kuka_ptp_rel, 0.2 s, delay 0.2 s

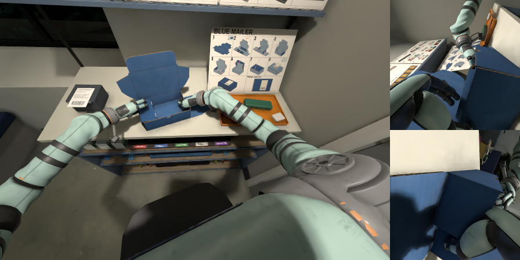R joints 30 40 -24 95 83 -45 -91, 586 -170 32, 85 9 -52, -15 99 -7, 0, tips 13 34 104, 18 44 106, 5 43 105. L joints 45 39 -44 92 104 -24 -69, 565 30 69, 56 -44 -70, -2 84 -55, 40, tips 12 -13 104, 18 -65 105, 3 -66 105. Torso joints 223. Base. Camera 137 -27 530, 46 -23 -86, -37 -93 6

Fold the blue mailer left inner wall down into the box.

R: PTP_REL {A1 0.04, A2 -0.03, A3 -0.02, A4 0.00, A5 -0.08, A6 -0.02, A7 0.08}
L: PTP_REL {A1 1.44, A2 -0.53, A3 -1.48, A4 -0.32, A5 -6.45, A6 -2.81, A7 6.83}
L: GRIP(42.1)
L: SET_thumb({thumb_x -0.3, thumb_y 13.5, thumb_z 2.4})
L: SET_index({index_x 0.0, index_y -7.6, index_z 1.0})
L: SET_middle({middle_x 0.0, middle_y -2.5, middle_z 1.0})
